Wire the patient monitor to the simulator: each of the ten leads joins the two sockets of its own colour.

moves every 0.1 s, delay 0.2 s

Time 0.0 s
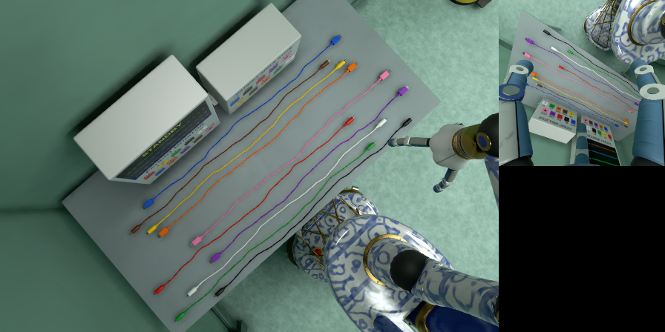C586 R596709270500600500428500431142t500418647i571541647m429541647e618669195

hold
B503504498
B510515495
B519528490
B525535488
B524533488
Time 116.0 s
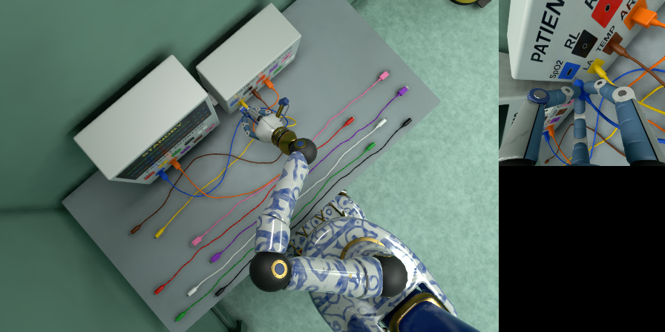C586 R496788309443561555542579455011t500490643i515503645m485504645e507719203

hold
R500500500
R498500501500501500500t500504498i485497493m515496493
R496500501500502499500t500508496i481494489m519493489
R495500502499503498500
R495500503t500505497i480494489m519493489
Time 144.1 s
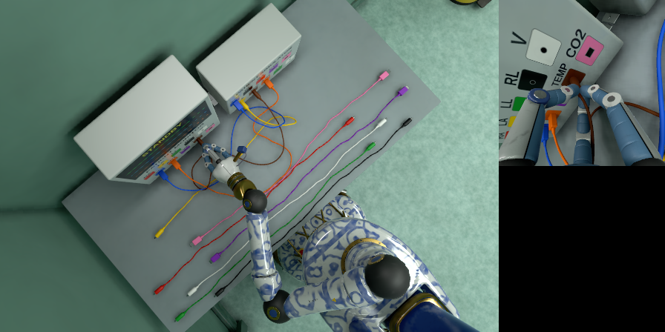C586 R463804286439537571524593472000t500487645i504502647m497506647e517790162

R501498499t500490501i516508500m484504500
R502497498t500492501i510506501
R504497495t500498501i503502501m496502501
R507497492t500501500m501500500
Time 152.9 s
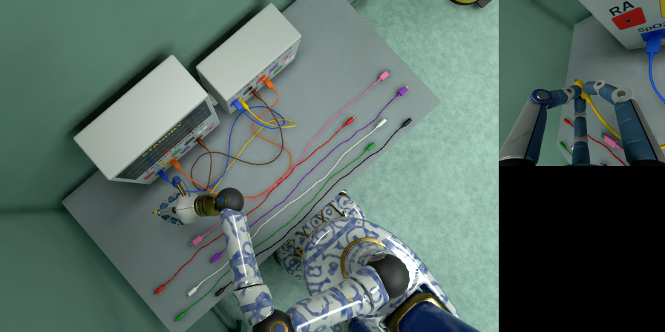C586 R433780237419558492557582505007t500491644i513504645m489503645e510720167

R508500512501519500500i488498495e509500480
R508500512501519500500m513498494e509501481
R508500512500520500500e509501482
R507500512500520500500t500500499e509501482
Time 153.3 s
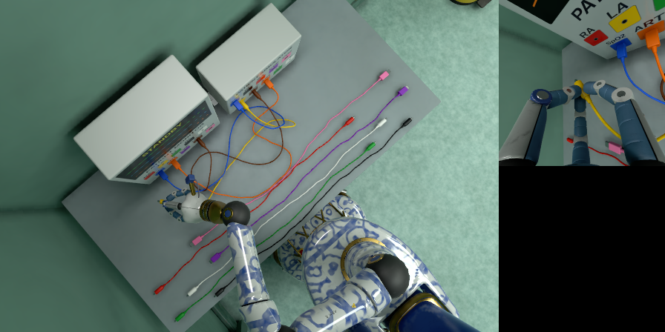C586 R437779242419557513557582491007t500491644i513504645m489503645e513719159

R507500512501520500500t500500499
R508500512501520500500t500500501
R507500512500520500500t500500501
R506502514500520500500
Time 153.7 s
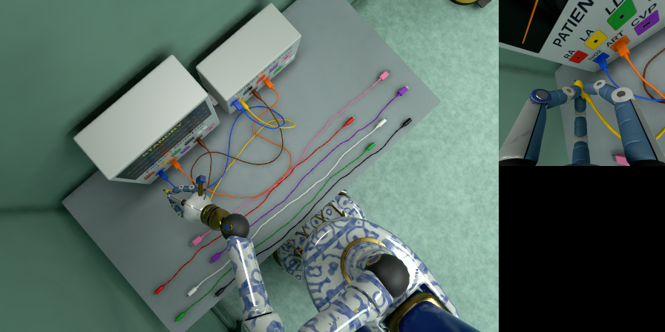C586 R441779248427557538551582474007t500490644i513504645m489503645e517719153

R501508516500517500500
R495517518500512500500
R491521517500506500500
R491518512500502500500
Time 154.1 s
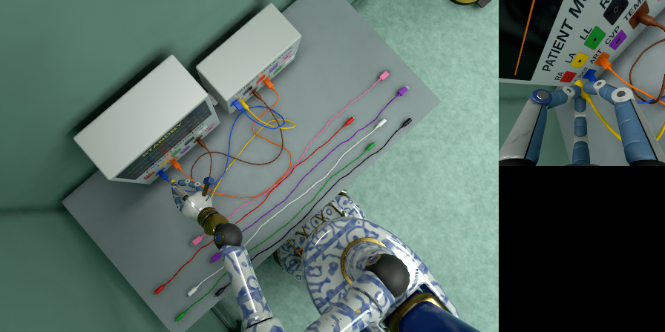C586 R444781255440557556542582461007t500490645i513504645m489503645e518716152

R494511507
hold
hold
hold
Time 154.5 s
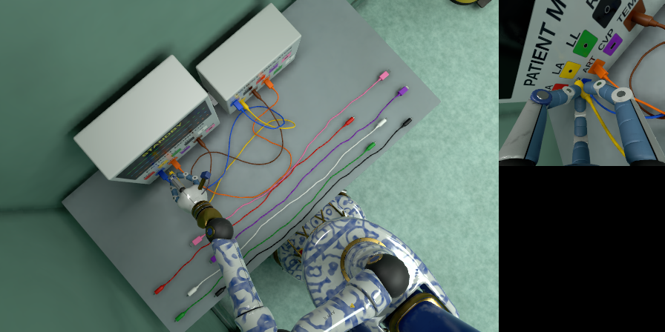C586 R441788260443557560539582459007t500490645i513504645m489503645e513722157

hold
hold
R498500502500501500500t500503499i485496492m516496492
R496500504500502499500t500503498i484496491m516496491
R495499505500502499500
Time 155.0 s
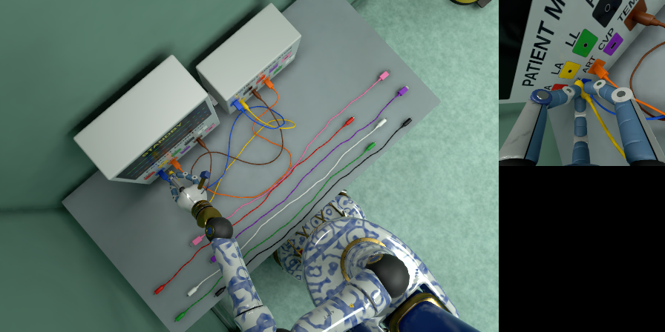C586 R440788260443557560539582459007t500490645i513504645m489503645e513722157

R495499505m516496491
R496499505500501500500
R496499505t500502499
R496499504
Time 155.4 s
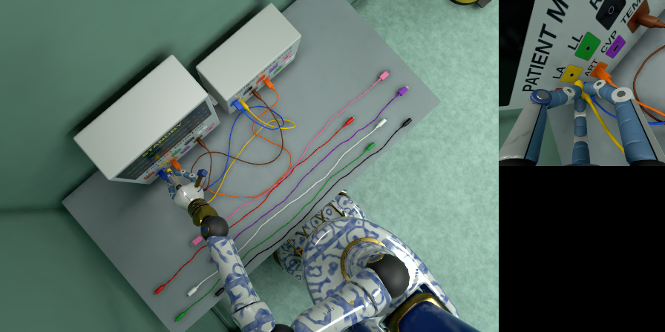C586 R438788263445557561539582458007t500491644i513503645m489503645e513720160

R497499504m517496491
R497499505i484497492
R497499504
R497499504
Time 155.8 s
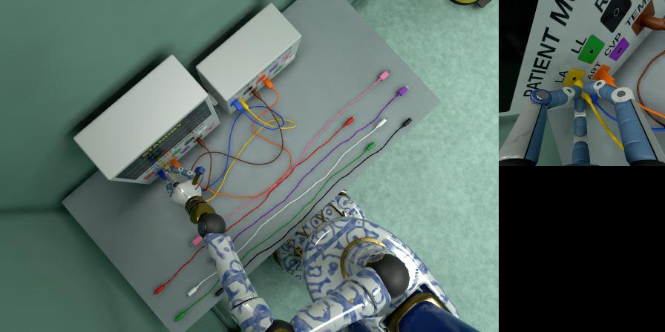C586 R437788264445557561539582458007t500491644i513503645m489503645e512719163

R497499504m516496491
R497499504
R497500505t500501500
hold
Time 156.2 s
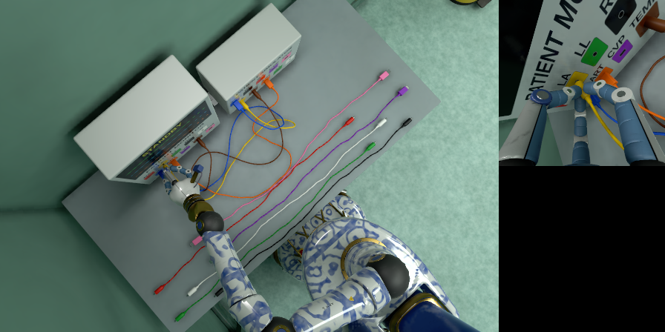C586 R436787265445557561539582458006t500491644i513503645m489503645e511718165

hold
hold
R500500501i485497493m515497492e499504497
R500499499t500499500i489498495m511497494
R500500499t500500499i496499498m504499498
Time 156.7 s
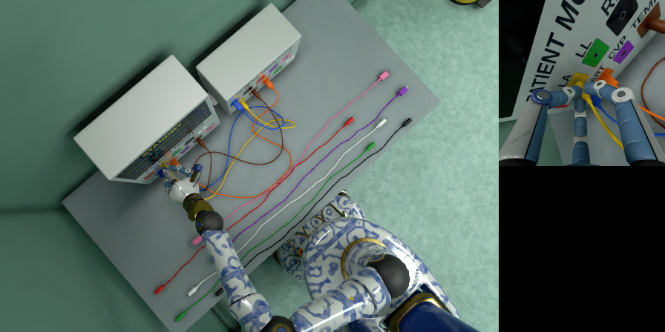C586 R435787266445557561539582458006t500491644i513504645m489503645e511718166

Rt500500499i501500500m500501500
Rt500499500i501501500m499501500
Rt500498501i501501500m499501500
Rt500497501i501501500m499501500
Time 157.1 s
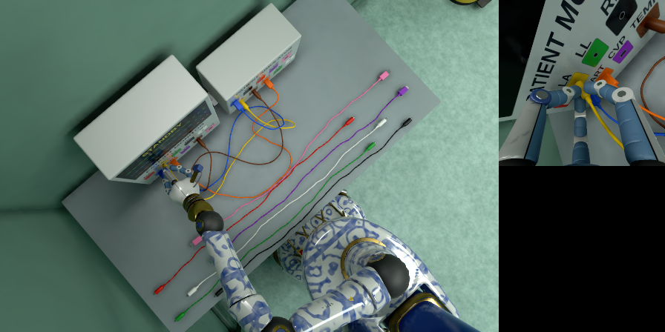C586 R436787266445557561539582458008t500491644i514504645m488504645e511719165

hold
hold
R501501500501500500500
R503503498504501504500i499500500
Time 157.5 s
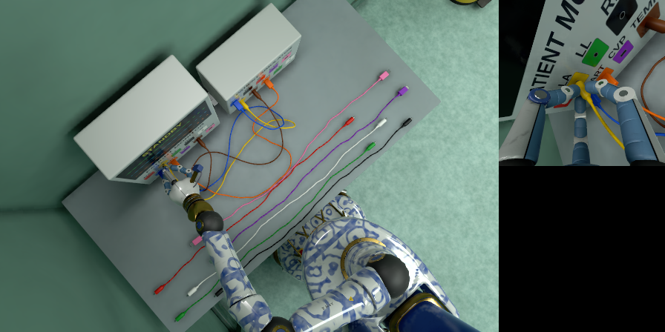C586 R436787266445557561539582458012t500488644i516505645m487505645e511719165

R505504495509502508500t500501500i498499500
R506506492511502510500
R506507492512501510500t500498502i498503501m501502501
R505508493510501510500t500501502i496501501m503501501
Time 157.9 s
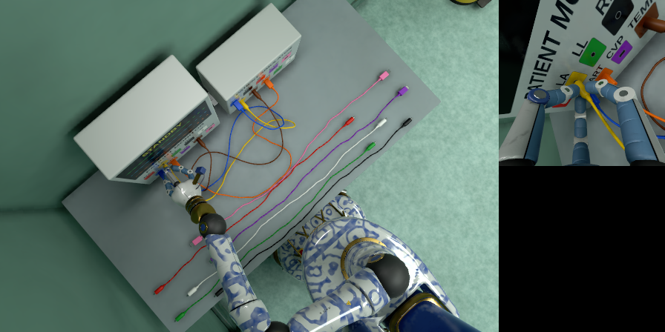C586 R437788265443551565534586462012t500488644i515505645m486505645e511729157

R503509494508501508500e514564482
R502507498505501505500t500504500i496499500m504499500e510547492
R501504499t500505500i496498500m504498500e506526497
R500501500t500505500i496498500m504498500e502510500
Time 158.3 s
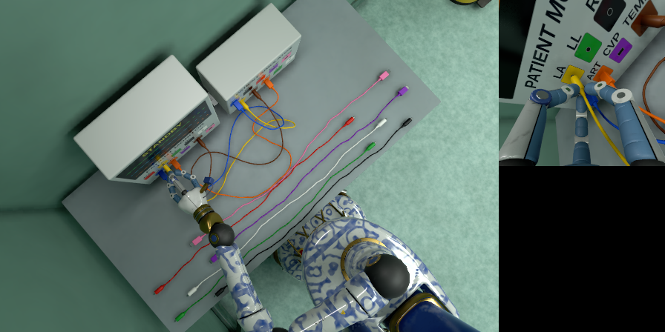C586 R439790263439533572521594474010t500488647i512506647m488506646e515757146

R500499501t500504500i496498500m504498500e501505500
R499497502t500504500i495497500m504498500e499501502
R499496502t500502500i497498500m503498500e498497502
R498497502t500505498i494496497m505496497e498497502
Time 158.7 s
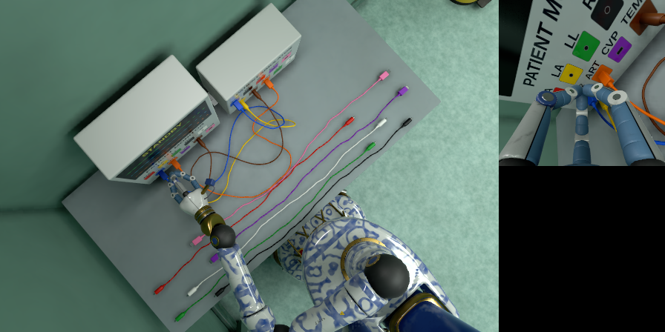C586 R439791263439531573519595476001t500493647i508505647m492505647e516763146

R498498503t500506497i494496496m506496496e498500503
R498499504i494496496
R499500505
R498500505
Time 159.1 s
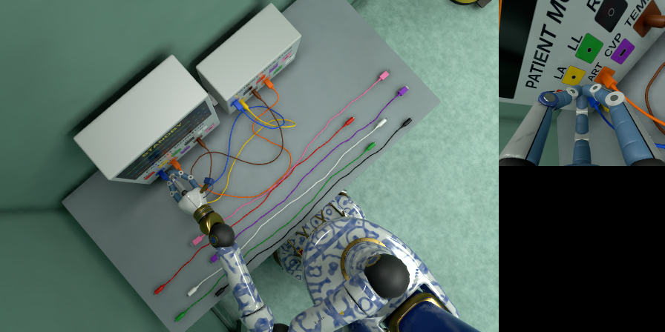C586 R438790263439531573519595476000t500494647i507504647m493504647e516763146

R498500505
R498499504
R498499504
Ri495497497m505497497
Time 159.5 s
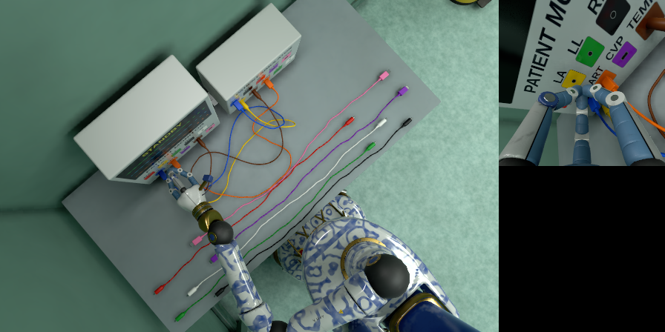C586 R437790265439531573519595476000t500494647i507504647m493504647e514763148

hold
Rt500505497
hold
hold
Ri495497497
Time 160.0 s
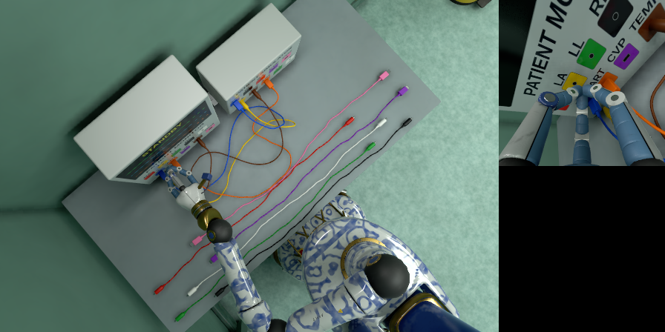C586 R437790266439531573519595476000t500494647i507505647m493505647e514763149

Rt500504498
hold
R500499500t500502498i497498497m503498497
Rt500495499i503502499m497501499
Rt500487500i509506500m491505500
Rt500486500i511507500m489506500
Ri509505501m491505501
hold
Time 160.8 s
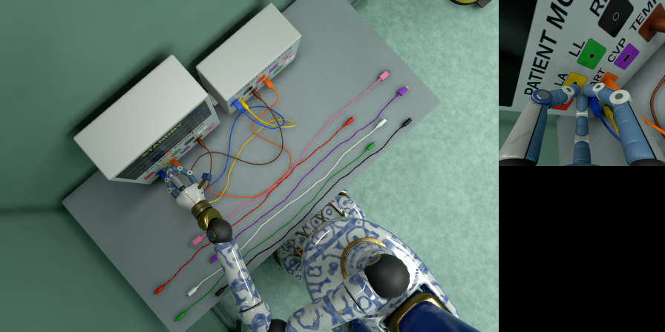C586 R437789266439531573519595476011t500486646i511507646m489507646e514763149

hold
Rt500501500i500499500
R501500499i497497499m503498499
R502500497t500508496i488493494m511493494
R503500495t500502500i497498499m503498499
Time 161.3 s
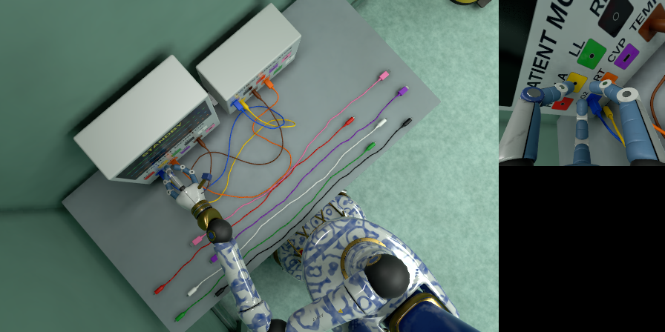C586 R437789266439531573519595476025t500479646i518511647m482511647e514763149

R504500494t500508497i490494495m509494495
R503500493t500497502i506503503m495503503
R503500494
R503499496
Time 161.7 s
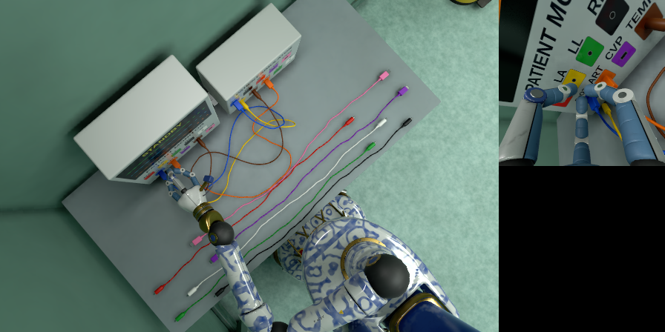C586 R438790264439531573519595476008t500486644i509505643m490505643e515763147

Rt500498501
R500500499
hold
hold
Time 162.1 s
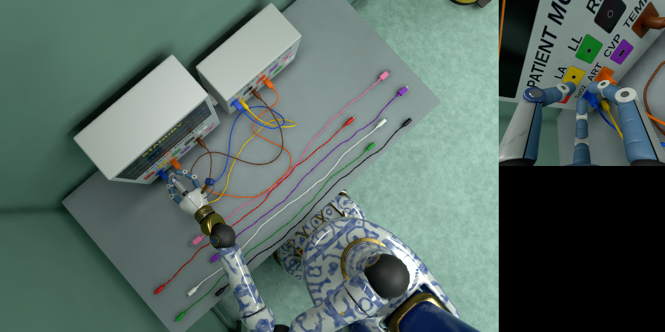C586 R439789263439531573519595476021t500481646i516509647m484509646e516763146

hold
R500499500
R500498500t500497500i503502500m497502500
R501498500t500492500i507505500m492505500
R501498499t500489500i509506500m490506500
R502498498t500492500
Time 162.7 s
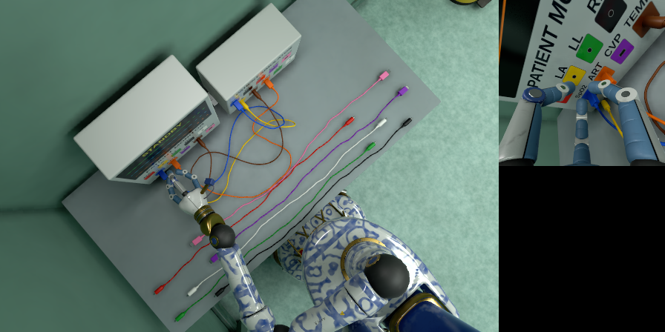C586 R439789263439531573519595476025t500479647i518510647m483510646e516762146

R503497497
R504497496
R506498493i501500500
R512498487
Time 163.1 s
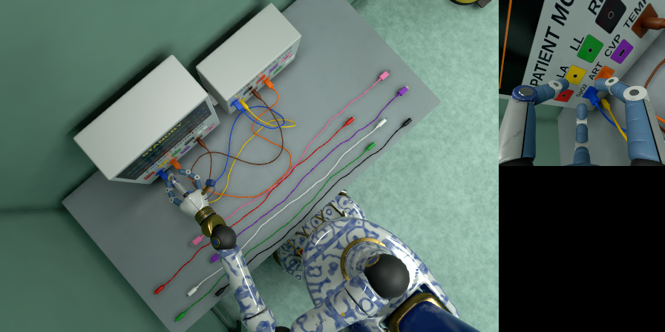C586 R440788262439531573519595476044t500470647i525515647m474515646e517762145

R517497481
R522502475
R525509471
R523514474
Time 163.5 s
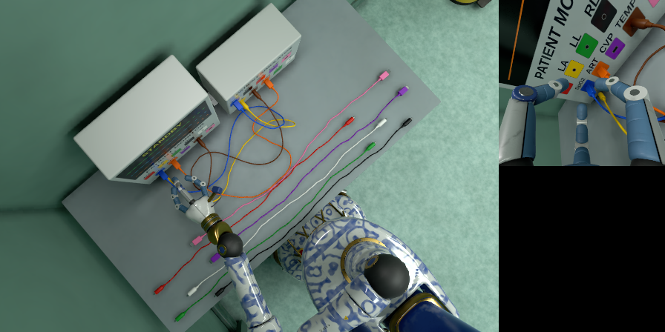C586 R445787255439530573519595476045t500470647i526515647m474515646e521761139

R519515480e523512482
R513515486e518513488
R509510491e513511492
R504505495e506505497
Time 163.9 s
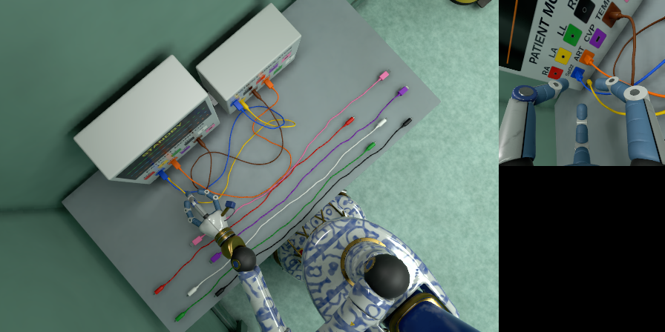C586 R454793245438530573519595477045t500470647i526515647m474515646e532765130

R502502499e502502499
Re500500500
hold
R499500500499500499500t500503500i497498500m502499500
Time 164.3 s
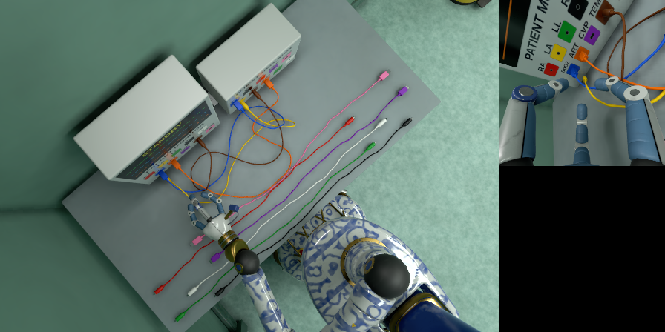C586 R456795244439530573519595477045t500470647i526515647m474515646e535768128

R498501500498498497500t500508500i495497500m507496500
R496503500496495496500m509495500
R494505500494492494500i495497500m504497500
R493507500492491492500t500504500i495497500m504497500
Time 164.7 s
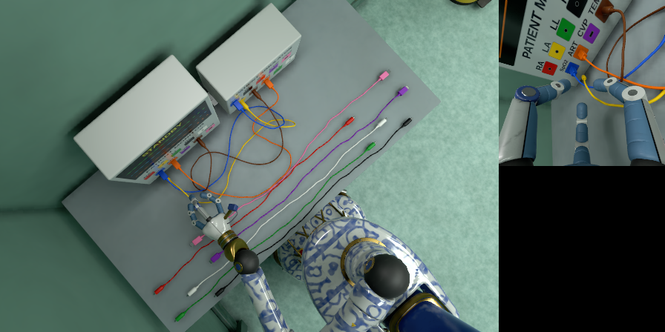C586 R455796243438533571522594475036t500475647i523513647m477513647e534767128

R493508500492492492500t500502499i497498499m502499499
R494509500493493494500t500506498i494496497m507496497e487493510
R497510501496496496500t500501499i498499499m502499499
R498512502t500503499i495497498m504498498
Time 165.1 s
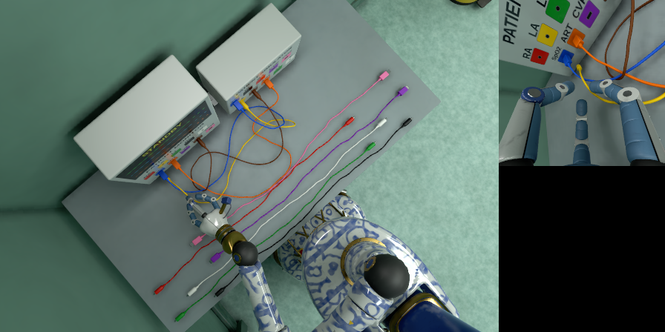C586 R452799243435547560535588469025t500480646i518510646m482510646e528762132

R499511501t500503500i495498499m504498499
R499510501t500503499
R500507500t500497501i503502502m497502502
R500505500t500496502
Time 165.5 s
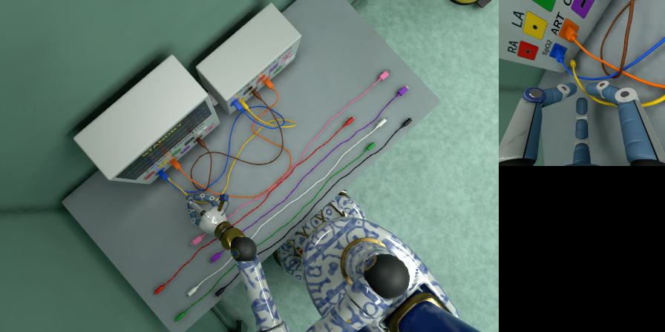C586 R451803243435550557538587467017t500483645i514508644m486508644e526764134

R500503500
Rt500499501
hold
Rt500503500i498499501m501499501
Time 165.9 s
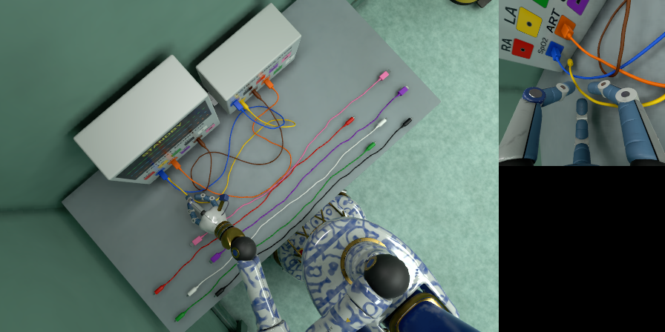C586 R451806243435550557538587467022t500480647i516509646m484509646e526765134

Rt500506500i496498501m503498501
Ri496497500m504498500
Rt500506500i495497500m505497500
Rt500506500i495497500m505497500
Rt500505500i495497500m505497500
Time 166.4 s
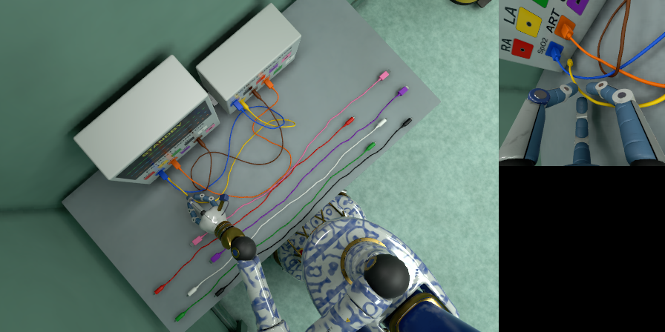C586 R451806244435550557538587467015t500486647i513508647m486508647e526765134

Rt500506500i494497500m505497500
Rt500506499i494496499m505497499
Rt500506499i494496499m505497499
Rt500507499i493496499m506497499
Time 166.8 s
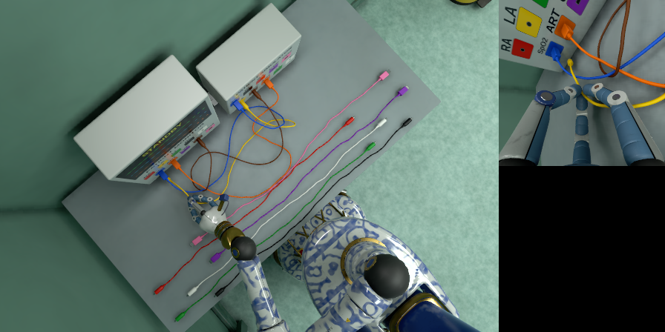C586 R451806244435550557538587467003t500491648i508505648m491505647e526765134

Rt500507499i497498498
Rt500504498i495497497m504498498
Rt500508496i490493494m510495495
Rt500510495i487492493m512493493
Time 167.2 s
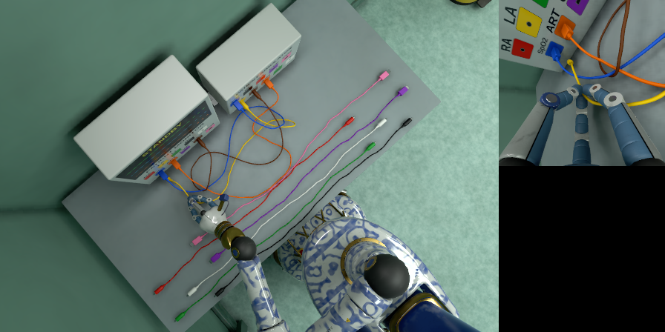C586 R451806244435550557538587468001t500494649i508505649m491505649e526765134

Ri487492493
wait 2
R502496499t500511494i486491492m514492492
R503492497t500512494m515491492
R505488495i486491491
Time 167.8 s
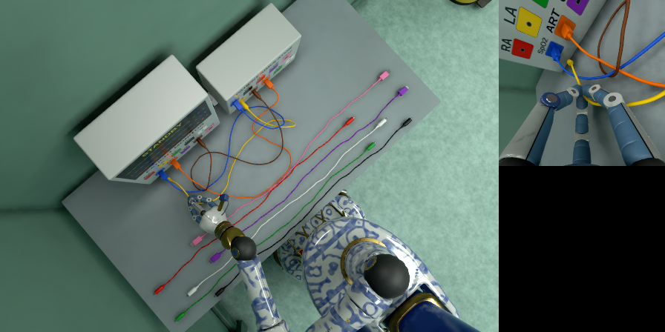C586 R451806244435550557538587468000t500494649i506504648m492505649e526765134

R507485493500499500500e505492494
R509481492m515492491e507489491
R509479491e508485490
R508478490500498500500
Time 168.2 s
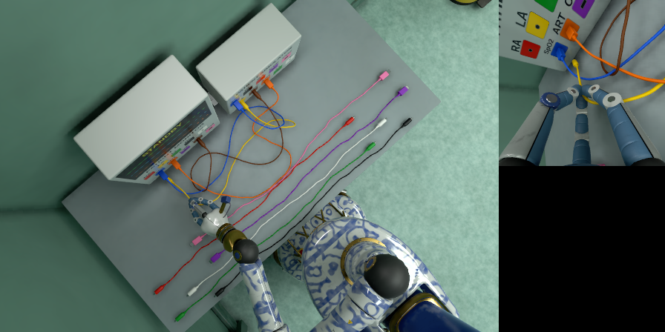C586 R453802242434550557538587468000t500494649i505504649m492505649e528762132

R506478490500496501500
R504478489501493501500
R502479488501491501500
R499480487501488501500e501501499
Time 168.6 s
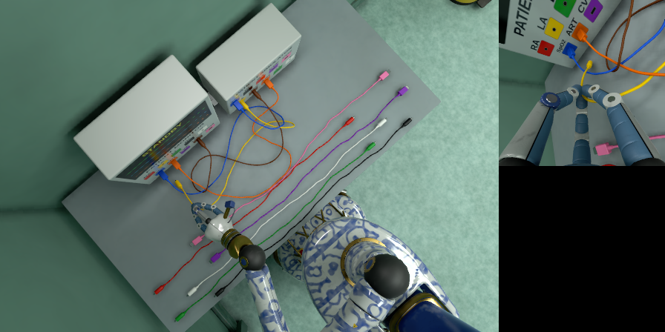C586 R456793237432550554539587469000t500494649i505504649m492505649e531756128

R495482487501486502500e497505503
R490487489500483502500e489505509
R487493490500481501500e483506516
R484499492500481500500e480508520
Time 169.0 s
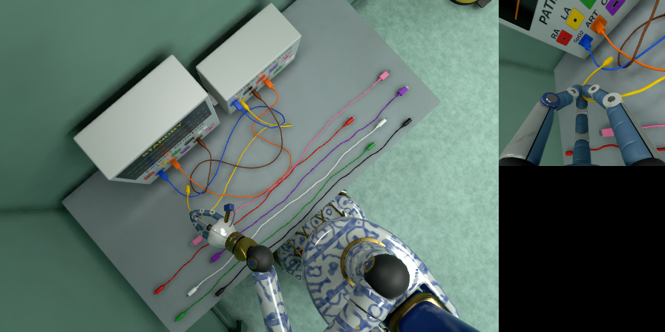C586 R456784232424547544541588477000t500494649i505504649m492505649e532756128

R482502493500481500500e478506523
R482503494500480500500e476504527
R483502494500481501500e478503527
R485502495500483501500e481493522
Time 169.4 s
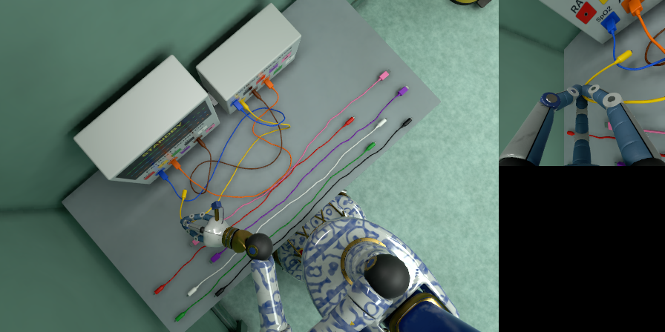C586 R450783228415547525545588487000t500494649i505504648m492505649e524758135

R488501496499486500500e483484520
R491500497499490500500e488482514
R494501498500493500500e492486510
hold
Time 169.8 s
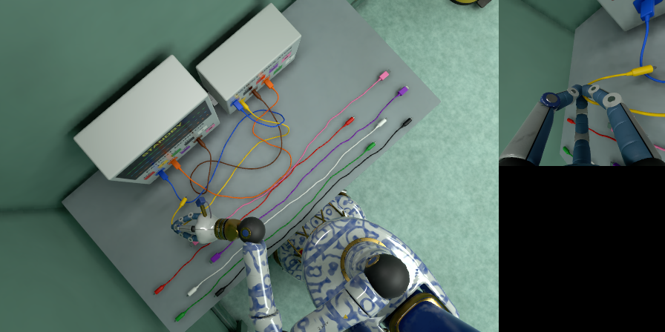C586 R442784224412547501547588500000t500494649i505504648m492505649e516756144

R499500500
hold
hold
R498497500
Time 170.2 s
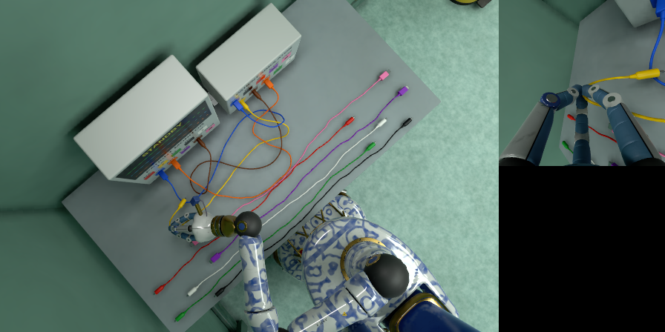C586 R440784224412547495547588503000t500494649i505504648m492505649e514752147

R496495499
R494493499500501499500
R493491498
R492489498500502499500
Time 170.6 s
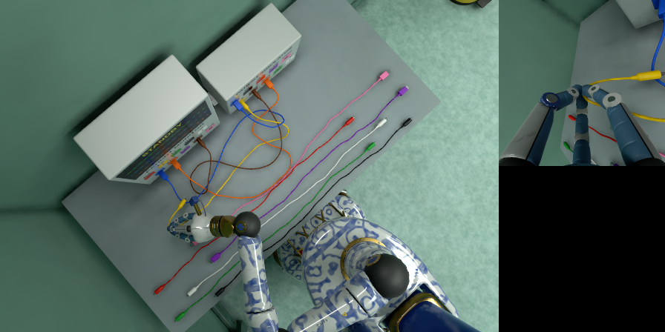C586 R439784223412547495547588503000t500494649i505504648m492505649e514752147

R492490498500502499500
R491491498500502499500e501496499
R491492500500502498500e500500500
R492496502500502499500e499500502
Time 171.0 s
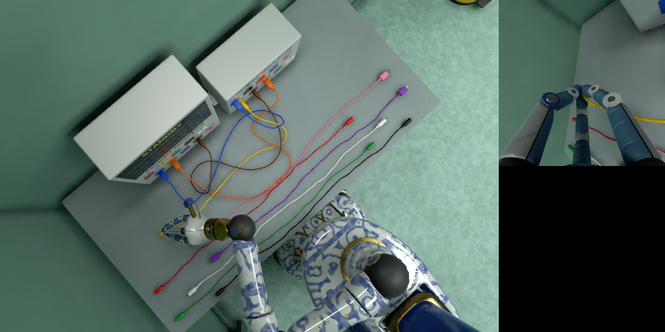C586 R436780222413548497548587502000t500494649i505504648m492505649e514748146

R494501504500503500500
R496502503
R498502502500502500500
R500504502
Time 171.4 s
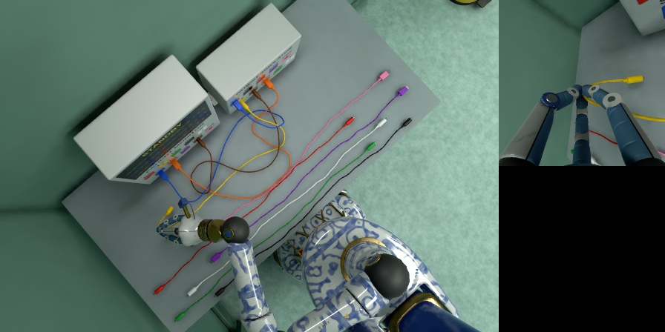C586 R433778223413550500550587500000t500494649i505504648m492505649e514748146

R500507501
R501511500500501500500
R502514500
R505516500500501500500e502513498
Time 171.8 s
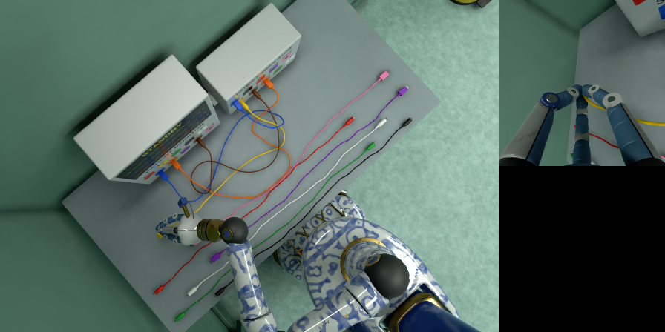C586 R432780224413550501550587499000t500494649i505504648m492505649e514749146

R507518500500501499500
R509517500500501499500
R512517499500501499500
R513515499500501499500
